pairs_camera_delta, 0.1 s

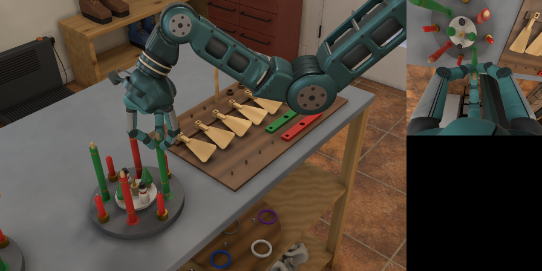R -91 10 850, 6 79 61, 90 -30 30, 9, tips 0 -11 151, 11 6 152, -12 7 152. Base. Camera 690, -5 -80 -60

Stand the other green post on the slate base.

position x=+2 y=+9 z=+7 rotation rx=-0.1 ry=+0.2 rz=-0.3 grip=+12 thumb thumb_x=+0 thumb_y=+23 thumb_z=-15 index index_x=-31 index_y=-16 index_z=-25 middle middle_x=+31 middle_y=-18 middle_z=-25 | base forward=+0 left=+0 turn_left=+0.0
